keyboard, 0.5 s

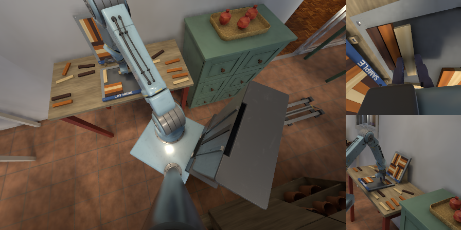R -331 638 604, -5 98 17, 28 18 -94, 22. Camera 685, 0 93 37, 100 0 0

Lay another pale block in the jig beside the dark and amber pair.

> d2 f9 w11 x22
